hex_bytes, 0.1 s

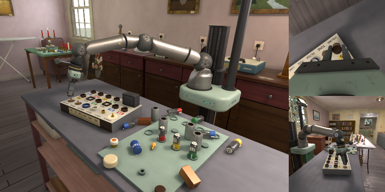R -381 357 918, -28 95 -14, -44 0 90, 30. Base. Camera 460, 1 37 93, 100 -2 0

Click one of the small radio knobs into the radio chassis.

7F37FA831800800800FFF800800800
